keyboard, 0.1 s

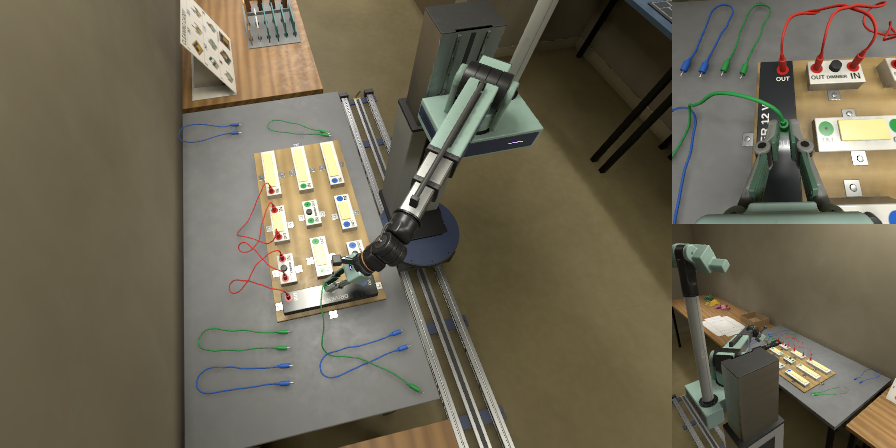R -16 1019 407, -69 70 -15, -21 0 98, 12. Base. Camera 1096, 0 86 52, 100 0 0

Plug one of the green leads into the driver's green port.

> f1 x12
